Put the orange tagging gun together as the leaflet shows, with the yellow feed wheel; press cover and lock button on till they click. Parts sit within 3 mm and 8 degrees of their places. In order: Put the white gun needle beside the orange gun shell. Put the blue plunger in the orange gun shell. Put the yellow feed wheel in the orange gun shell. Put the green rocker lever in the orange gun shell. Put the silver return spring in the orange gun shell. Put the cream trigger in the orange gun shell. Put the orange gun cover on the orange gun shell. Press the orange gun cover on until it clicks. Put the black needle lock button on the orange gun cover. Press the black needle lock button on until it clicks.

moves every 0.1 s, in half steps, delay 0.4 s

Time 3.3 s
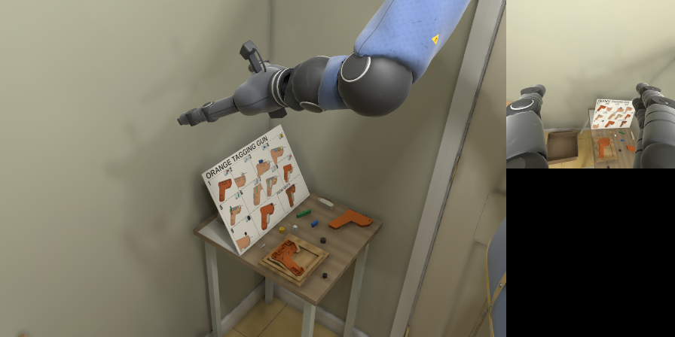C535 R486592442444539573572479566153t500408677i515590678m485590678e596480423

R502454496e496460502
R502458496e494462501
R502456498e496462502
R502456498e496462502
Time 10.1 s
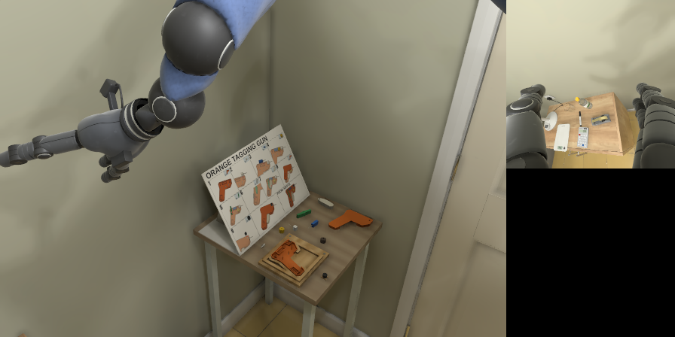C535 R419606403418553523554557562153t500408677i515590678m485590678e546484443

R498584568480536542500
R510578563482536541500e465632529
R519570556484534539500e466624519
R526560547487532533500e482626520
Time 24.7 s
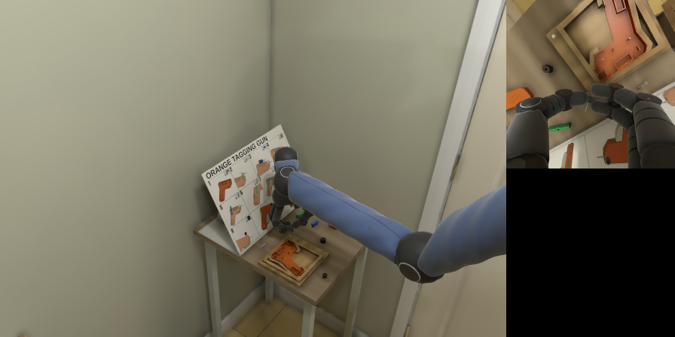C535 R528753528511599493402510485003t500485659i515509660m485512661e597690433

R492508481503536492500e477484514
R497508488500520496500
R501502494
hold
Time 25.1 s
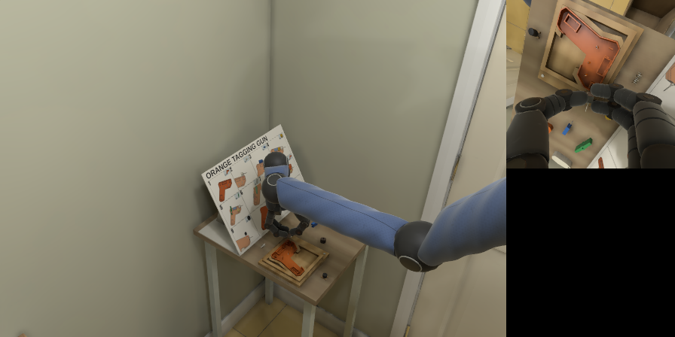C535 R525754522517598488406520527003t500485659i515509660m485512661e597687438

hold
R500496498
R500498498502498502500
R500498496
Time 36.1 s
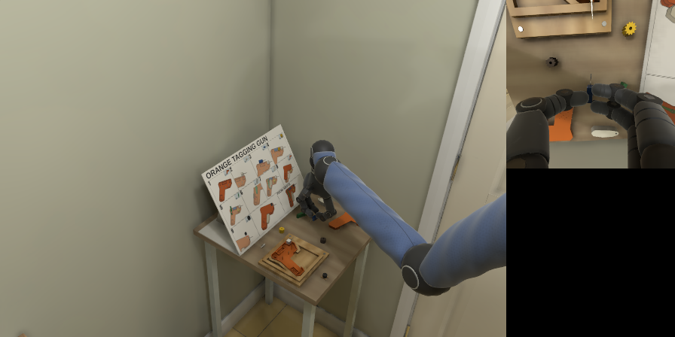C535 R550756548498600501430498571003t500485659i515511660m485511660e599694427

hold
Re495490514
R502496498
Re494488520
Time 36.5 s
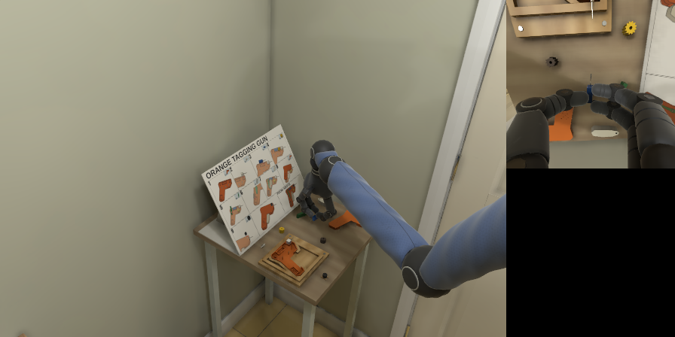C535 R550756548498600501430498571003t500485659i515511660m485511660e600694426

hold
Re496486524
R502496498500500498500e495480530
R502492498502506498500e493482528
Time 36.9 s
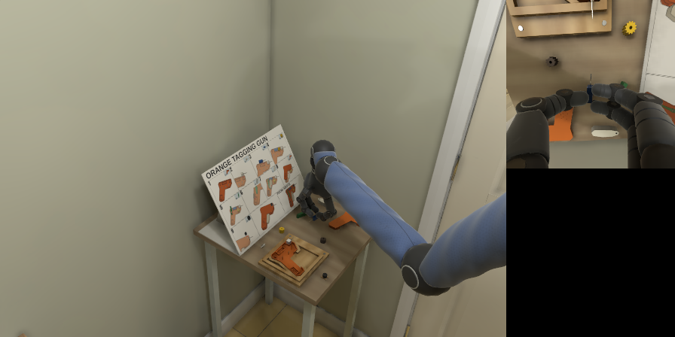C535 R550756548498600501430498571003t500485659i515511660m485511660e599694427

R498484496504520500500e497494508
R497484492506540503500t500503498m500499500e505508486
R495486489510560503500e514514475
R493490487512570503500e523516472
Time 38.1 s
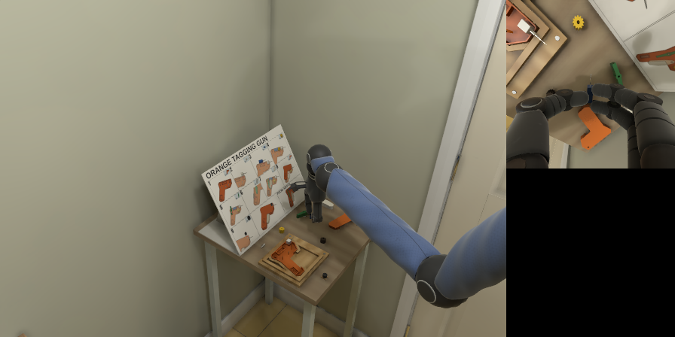C535 R548753546501599514499486599003t500486659i515511660m485511661e608698421

R491492485520582522500
R491494487518574524500
R489494485519568530500
R490494479523564536500
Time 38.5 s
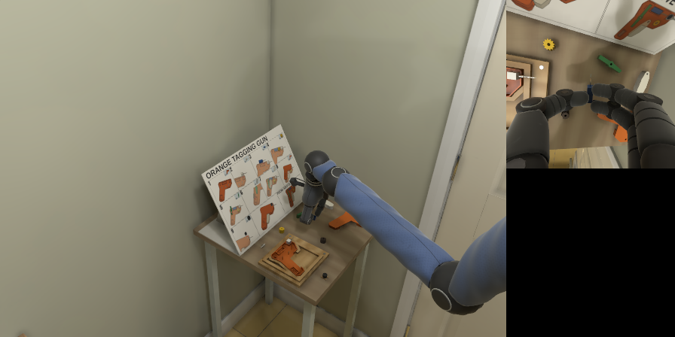C535 R546752543502597525560479577003t500486659i515511660m485511661e616700418

R490490475528562541500e489524425
R486488473530552543500e493528405
R485490470532534545500e499528385
R477492462527514539500e510524392
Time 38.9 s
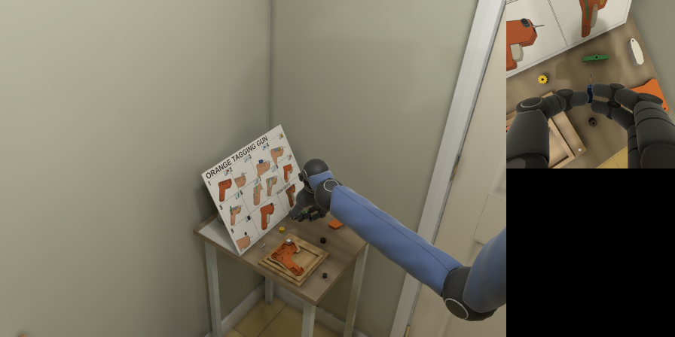C535 R544751541501593536595488527003t500486659i515511660m485511661e621702414

R457494446505486513500e507510446
R443500439481470486500e491498515
R448502453458478472500e466482583
R459506468441494468500e440466625
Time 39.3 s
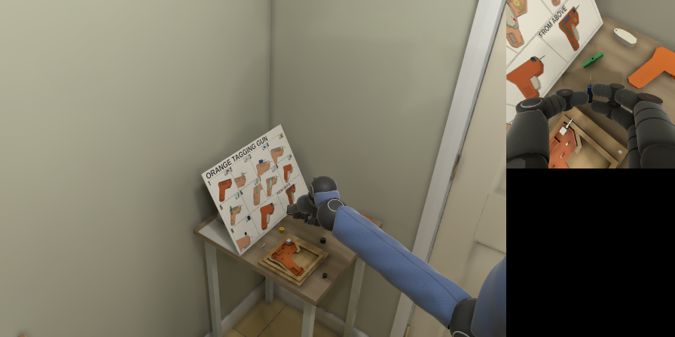C535 R541749536489583555597520490003t500486659i515511660m485511661e620708394

R468506481433508468500
R473504483431516467500
R472500477436530474500
R469500471445546483500
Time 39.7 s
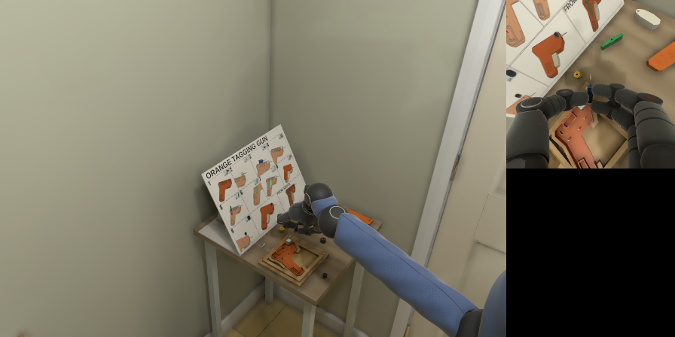C535 R530749524486588544599516499003t500486659i515511660m485511661e620708395

R469500467465562491500
R473498467486568497500
R484506472498554498500
R490514483500534500500
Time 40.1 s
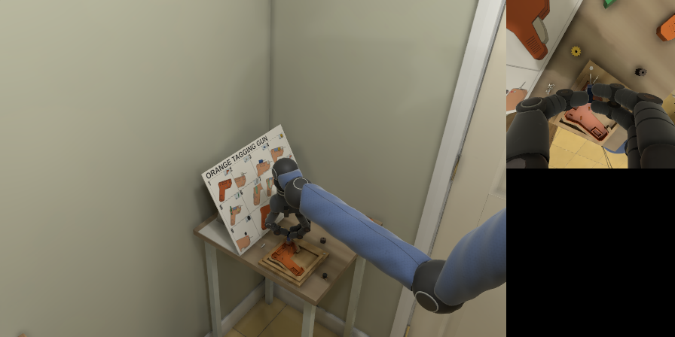C535 R524753519509600500598491484003t500486659i515511660m485511661e601697420

R495512491500516500500
hold
hold
hold
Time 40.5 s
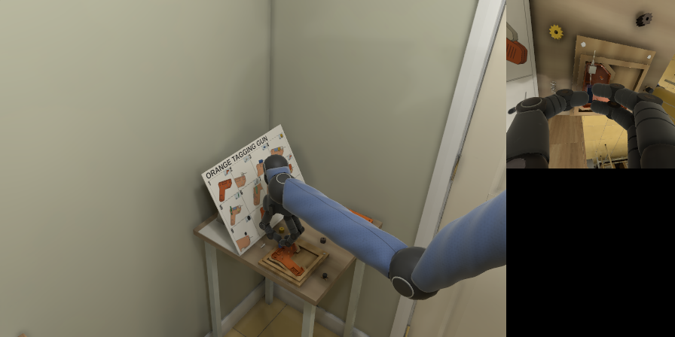C535 R518754512508598480582482445003t500486659i515511661m485511661e591693423

R500498496498500496500
R498500496497500492500
R498500496495500489500
R500500496493500489500
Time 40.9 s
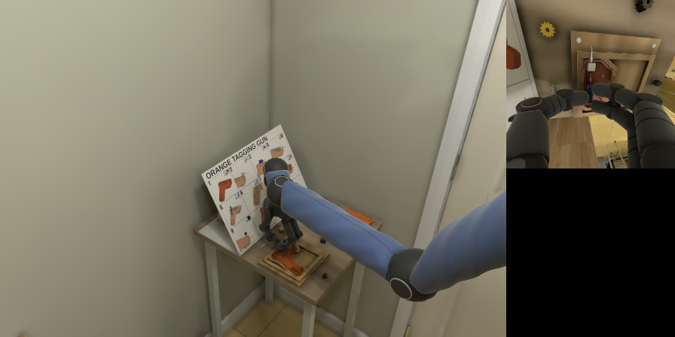C535 R517756512506598480577482439003t500486659i515511661m485511661e590694423

hold
hold
hold
hold
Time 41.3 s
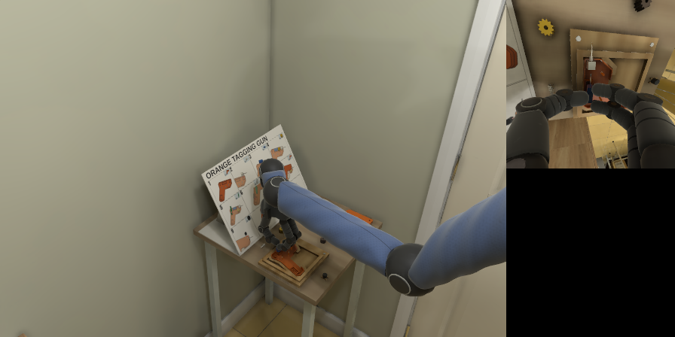C535 R517757511510597478577478440003t500486659i515511661m485511661e589692426

hold
R500498500498500500500
R500498500496500498500
R502498500496498496500
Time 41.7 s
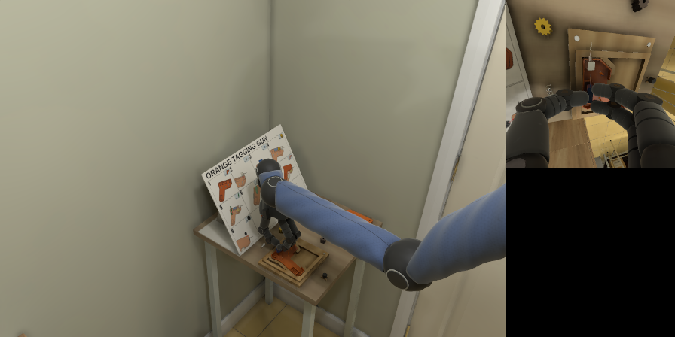C535 R517757511514596475576473440003t500486659i515511661m485511661e589691427

R502498500
R502500500
R502502498500500500500
hold
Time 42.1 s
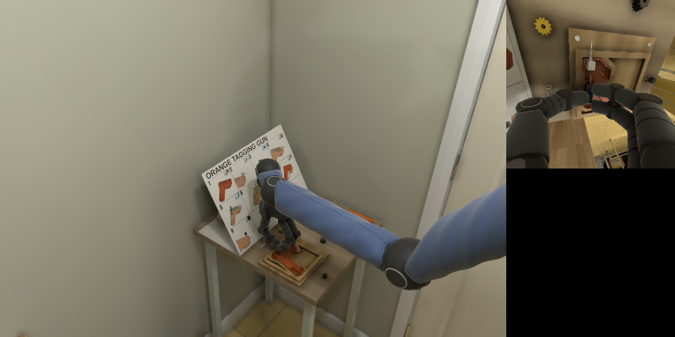C535 R517757511515595474576472441003t500486659i515511661m485511661e588690428

R502500498
R502500502
R501500506
hold
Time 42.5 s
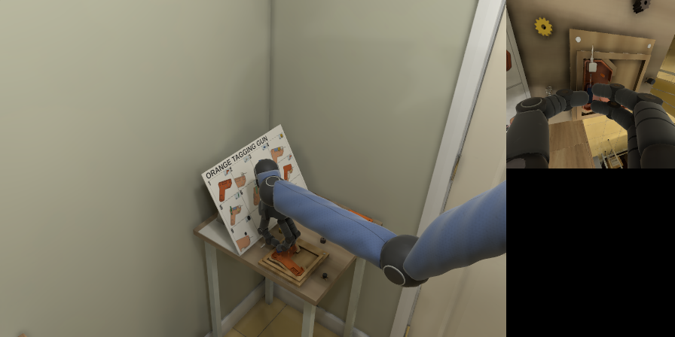C535 R517758511516595473576470442003t500486659i515511661m485511661e587689429

hold
hold
R502500498
R502502498
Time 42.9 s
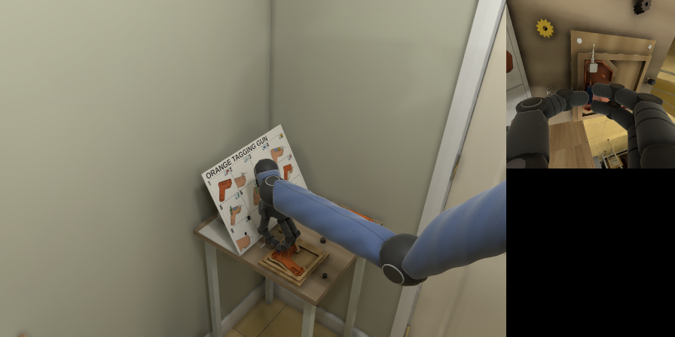C535 R517758512517595473576470442003t500486659i515511660m485511661e586689430

hold
hold
R504500496
R505500494508500505500
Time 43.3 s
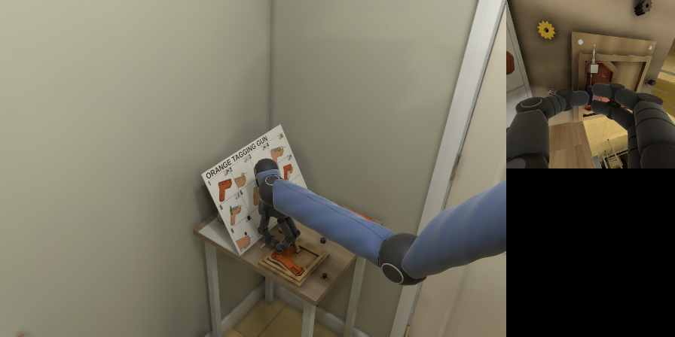C535 R517758512517595473576470442003t500486659i515511660m485511660e586689430

R505502490517500510500
R505504488523500512500
R503504488525500512500
R503504488525500512500
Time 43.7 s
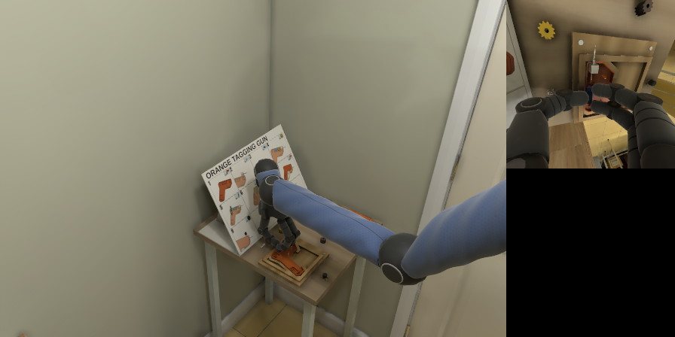C535 R517759513517595473576470442003t500485659i515511660m485511660e586689430

R503506488521500510500
R503506492512500505500
R503506494
hold
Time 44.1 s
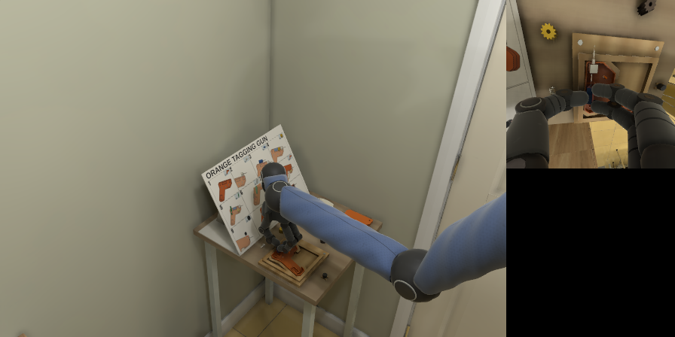C535 R518759512509598485578483439004t500485659i515511660m485511661e593695421

hold
R503502494
R503498494m500497499
R501496494
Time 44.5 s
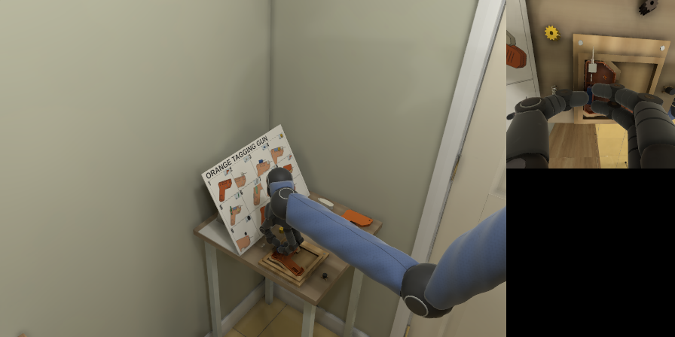C535 R518759511503600497578496438004t500485658i515511660m485512661e596698415

R501494494
hold
R502494498
hold
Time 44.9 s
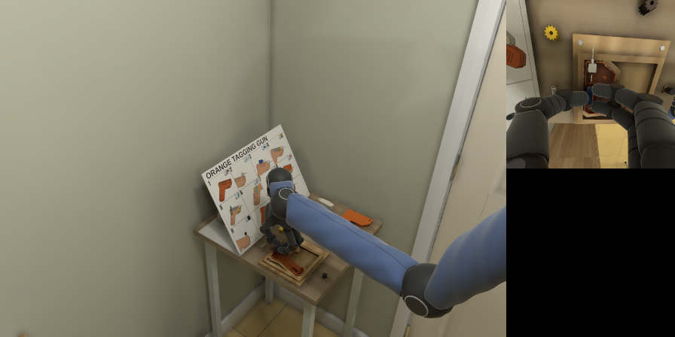C535 R518759511503600497578495438004t500485658i515511660m485512661e597698415

hold
R500496500500498500500
R500496502
R500496502500498500500
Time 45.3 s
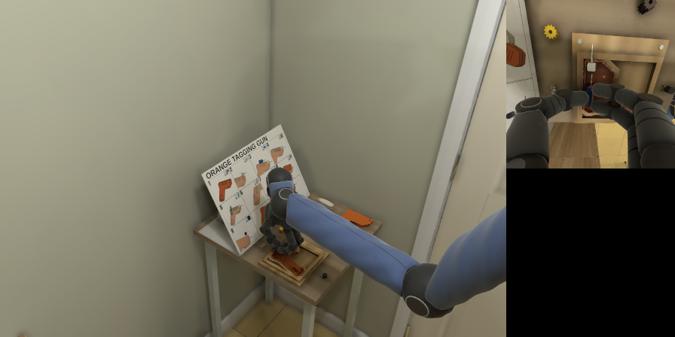C535 R518758511503600497578495438004t500485659i515511660m485511661e597698415

R502498502
hold
R500496500
R500496500
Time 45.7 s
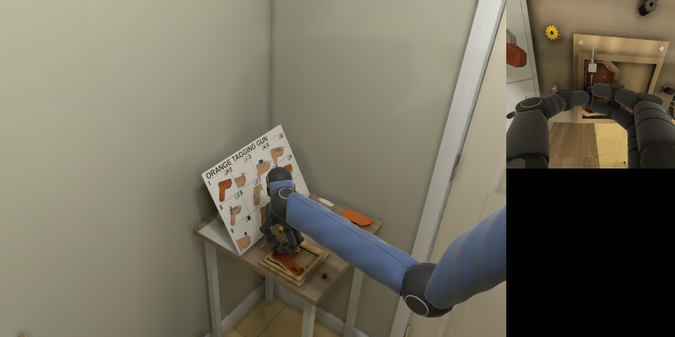C535 R518758511503600497579495438004t500485659i515511660m485511661e597698416

hold
hold
hold
R500498498
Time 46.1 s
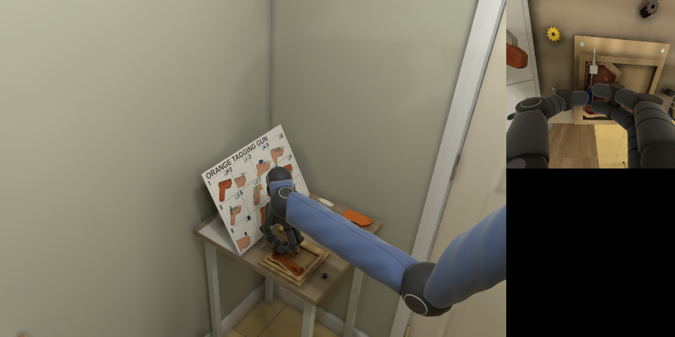C535 R518758512504600497579495439004t500485659i515511660m485511661e596698416

hold
R502498496504500502500
R502498496506500503500
R502498496506500503500
R502498496506500503500
R502500496506500505500
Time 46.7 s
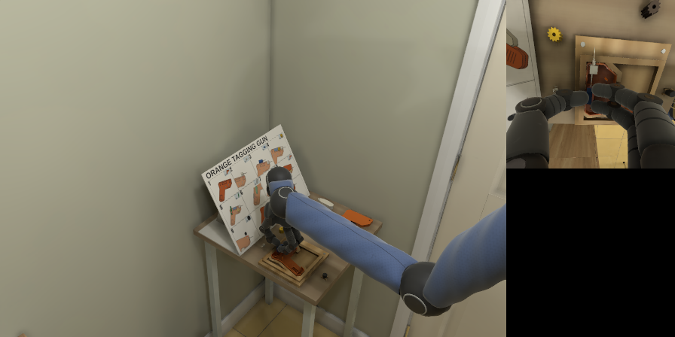C535 R518759512504600497579495439004t500485659i515511660m485511661e596698416

R502498498508500505500
R502498496510498505500
R501500494511498507500t500502499m500497498
R501500494513500507500
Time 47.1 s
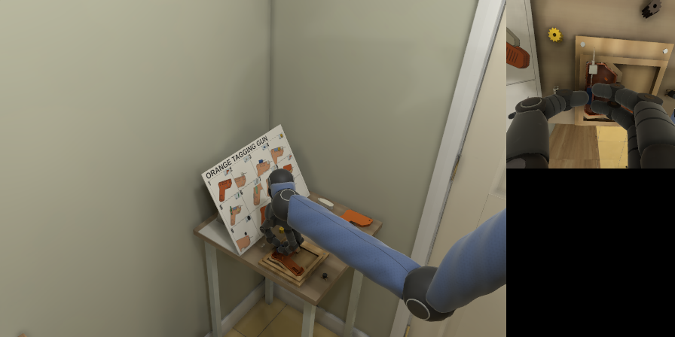C535 R518759512501600500579499439004t500485659i515511660m485511661e597699413

R503498494513500507500
R503500494513500507500
R502500496513500507500
R502500496513500507500
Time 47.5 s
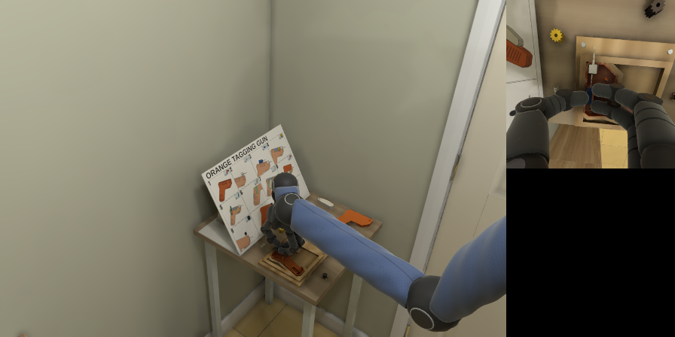C535 R518760512497600507579507440004t500485659i515511660m485511661e598701407

R503500494513500507500
hold
hold
hold
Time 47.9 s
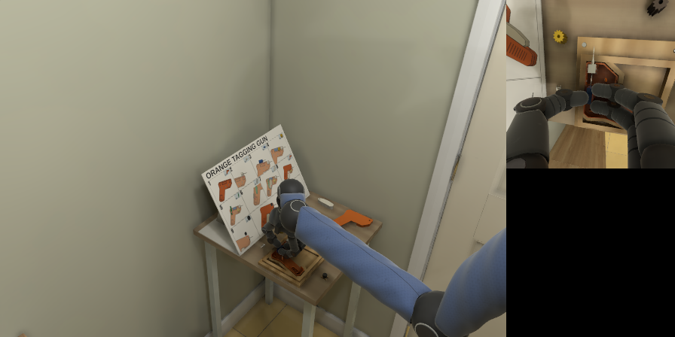C535 R518760512491598516579517440003t500485659i515511660m485511660e599704399

Ri500499499m500498499
Rt500501500i500499500m500499500
Rt500499500i500501500m500501500
Rt500497500i500502500m500502500
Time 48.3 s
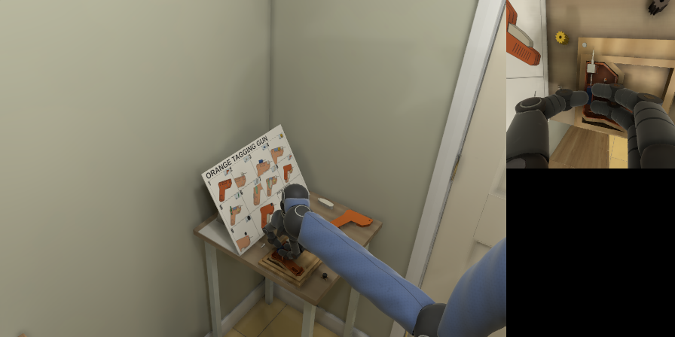C535 R518760511488597521578523441003t500485659i515511660m485511660e599705393

Rt500496500i500504500m500504500
Rt500495500i500506500m500505500
Rt500498500
Ri500505501m500503500
Ri500504501m500503500
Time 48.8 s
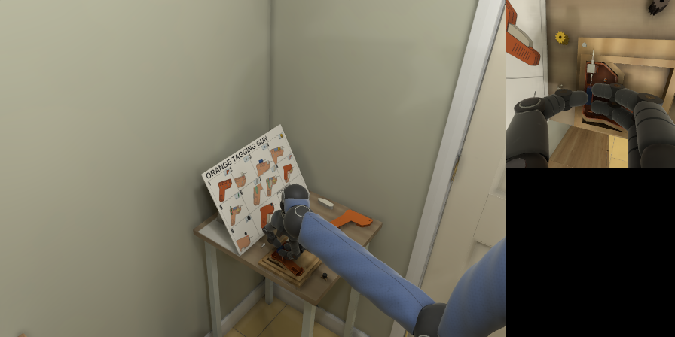C535 R518760511488597522578523441006t500483659i515511660m485512660e599705393

hold
hold
hold
R500480498i500501501
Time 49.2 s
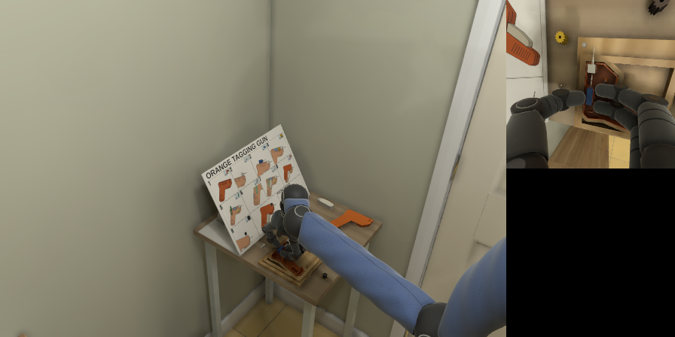C535 R518760511488597521578522441014t500480659i515517660m485516660e599705393

R500462498
R502458498
R502462498i500499499
R500476498
hold
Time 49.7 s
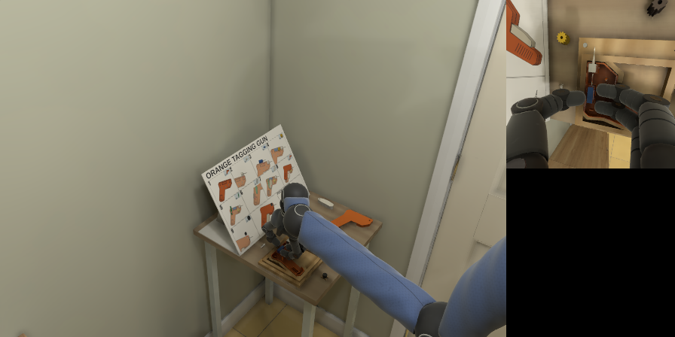C535 R518759511488597521578522441015t500480659i515518660m485518660e599705394

hold
hold
hold
Rt500492508i500508508m500508508
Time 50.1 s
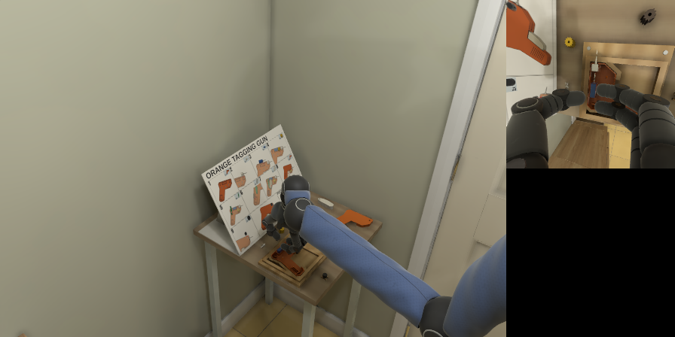C535 R518752511488597522578523441015t500480659i515518660m485518660e603705397

Rt500470519i500531519m500530519
Rt500447519i500550519m500549519
Rt500444510i500556510m500556510
Rt500461500i500539501m500539501
Rt500477496i500522497m500523497
